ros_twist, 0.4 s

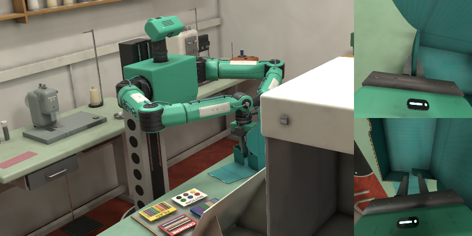R 630 -133 877, 7 0 -100, 100 -4 7, 26. L 681 87 845, 63 -15 -76, -23 -97 0, 9. Base. Camera 1647 -1607 1650, -65 69 -32, 74 66 -8

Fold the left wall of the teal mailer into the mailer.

right_twist: {linear: {x: -0.001, y: 0.001, z: 0.001}, angular: {x: 0.00, y: 0.00, z: 0.00}}
right_gripper: {position: 0.027}
left_twist: {linear: {x: -0.004, y: -0.006, z: -0.048}, angular: {x: 0.00, y: 0.00, z: 0.00}}
left_gripper: {position: 0.001}
cmd_vel: {linear: {x: 0.000, y: 0.001}, angular: {z: 0.002}}
